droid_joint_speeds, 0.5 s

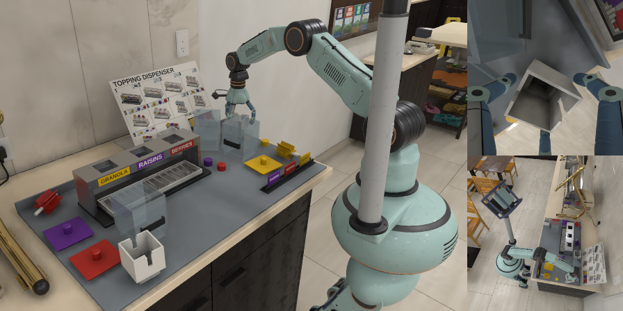R joints 7 51 64 1 60 63, 634 -81 74, 0 0 -100, 34 -94 0, 102, tips 0 -59 147, 51 29 147, -51 29 147. Torso joints 310. Base. Camera -332 950 698, 60 -63 -49, -72 -69 1

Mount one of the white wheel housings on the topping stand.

[0.00, 0.03, 0.01, -0.02, -0.04, 0.01, 0.28, 0.000, 0.000, 0.000, 0.000, 0.000, 0.000, 0.000, 0.000, 0.000, 0.000, 0.000, 0.000, 0.000]
